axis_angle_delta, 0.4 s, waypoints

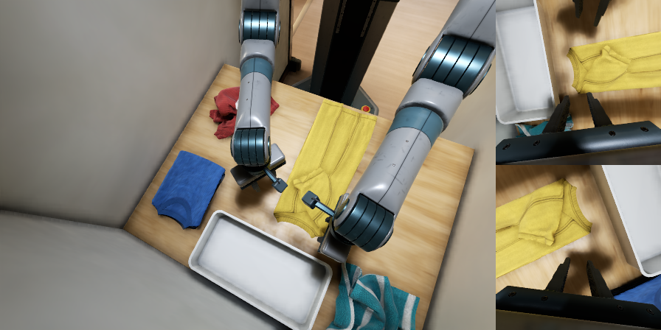R 612 -127 68, 1 5 -100, 75 -66 -2, 41. L 698 67 112, -1 -6 -100, -99 15 0, 43. Camera 789 -23 812, -27 -21 -94, -31 94 -12

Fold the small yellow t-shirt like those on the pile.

right position: 6.8 6.1 1.4; rotation: 0.03 -0.06 1.00 32.4
left position: 0.0 0.0 0.0
